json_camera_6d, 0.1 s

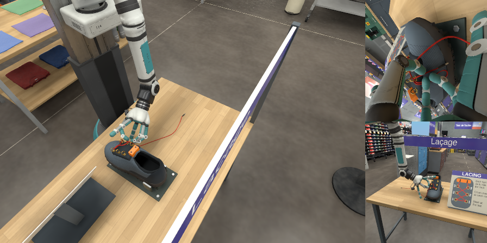R -224 87 867, -32 94 -10, 95 31 -10, 14, tips 0 -15 132, 112 -37 129, 9 12 133, -9 12 133, -112 -37 129. Base. Camera 849, 0 -61 -80
{"arm": {"position": [-0.224, 0.087, 0.867], "rotation": [0.068, 0.125, 0.990, 0.946, 0.308, -0.104], "gripper": 0.014, "thumb": [0.000, -0.015, 0.132], "index": [0.112, -0.037, 0.129], "middle": [0.009, 0.012, 0.133], "ring": [-0.009, 0.012, 0.133], "little": [-0.112, -0.037, 0.129]}, "base": [0.000, 0.000, 0.000]}

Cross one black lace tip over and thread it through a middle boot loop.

{"arm": {"position": [-0.225, 0.089, 0.867], "rotation": [0.068, 0.125, 0.990, 0.946, 0.309, -0.104], "gripper": 0.014, "thumb": [0.000, -0.015, 0.132], "index": [0.112, -0.036, 0.130], "middle": [0.009, 0.012, 0.133], "ring": [-0.010, 0.013, 0.133], "little": [-0.113, -0.037, 0.129]}, "base": [0.000, 0.000, 0.000]}
